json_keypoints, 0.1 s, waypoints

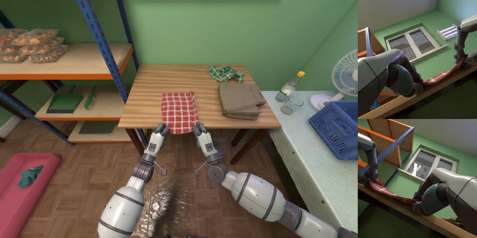R 621 -95 779, 91 29 -30, 28 10 95, 0, tips 21 45 154, 30 64 155, 3 65 155. L 620 74 779, 91 -30 -30, -28 12 -95, 0, tips 22 -44 154, 30 -63 155, 4 -63 155. Base. Head 0 52. Camera 211 0 1385, 62 0 -78, 0 -100 0
{"right": {"points": [512.3, -129.1, 815.0, 618.7, -95.6, 769.6, 624.3, -93.6, 788.7], "thumb": [20.9, 45.0, 153.9], "index": [29.7, 63.8, 155.2], "middle": [2.9, 64.9, 155.4]}, "left": {"points": [511.3, 109.9, 815.1, 617.2, 75.6, 769.3, 622.8, 73.3, 788.4], "thumb": [21.5, -44.2, 154.0], "index": [29.9, -62.5, 154.9], "middle": [4.5, -63.3, 155.4]}, "base": [0.0, 0.0, 0.000], "head": [0.001, 0.902]}

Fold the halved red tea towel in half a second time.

{"right": {"points": [512.5, -129.2, 829.6, 618.2, -95.3, 782.9, 624.1, -93.4, 801.9], "thumb": [26.4, 84.3, 136.1], "index": [28.3, 36.9, 142.3], "middle": [6.4, 51.5, 148.0]}, "left": {"points": [512.1, 110.8, 827.8, 617.8, 76.6, 781.4, 623.7, 74.2, 801.0], "thumb": [25.6, -82.9, 136.1], "index": [28.1, -36.1, 142.0], "middle": [6.8, -50.2, 148.3]}, "base": [0.3, -0.2, 0.000], "head": [-0.014, 0.898]}
